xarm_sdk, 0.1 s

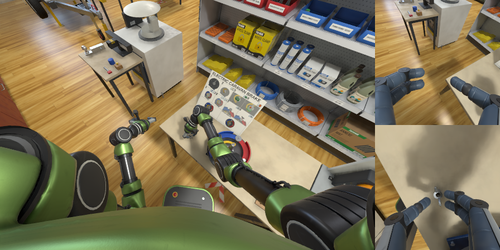R 511 40 840, 0 0 -100, 67 -75 0, 26, tips 0 -22 144, 12 21 146, -12 21 146. L 493 319 1026, 72 26 -64, 35 -94 0, 44, tips 0 31 129, 12 -30 131, -12 -30 131. Base. Camera 99 9 1708, 49 6 -87, 12 -99 0
right.set_servo_cartesian([510.7, 40.0, 839.8, -179.8, 0.1, 41.8])
right.set_gripper_position(173)
right.move_thumb(0.0, -21.9, 144.4)
right.move_index(11.5, 20.8, 146.1)
right.move_middle(-11.5, 20.9, 145.9)
left.set_servo_cartesian([493.2, 319.4, 1026.0, -179.9, -49.9, 20.1])
left.set_gripper_position(295)
left.move_thumb(0.0, 30.8, 129.5)
left.move_index(11.5, -30.2, 131.0)
left.move_middle(-11.5, -29.9, 130.8)
base.move(0.0, 0.0, 0.0)

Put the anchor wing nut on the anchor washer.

right.set_servo_cartesian([510.6, 41.5, 819.9, -179.6, 0.0, 42.0])
right.set_gripper_position(112)
right.move_thumb(0.0, -14.9, 143.4)
right.move_index(11.5, 14.8, 145.1)
right.move_middle(-11.5, 14.9, 144.9)
left.set_servo_cartesian([493.6, 319.6, 1025.8, -179.9, -49.9, 20.1])
left.set_gripper_position(292)
left.move_thumb(0.0, 30.7, 129.6)
left.move_index(11.5, -29.7, 130.9)
left.move_middle(-11.5, -29.1, 130.7)
base.move(0.0, -0.1, 0.0)
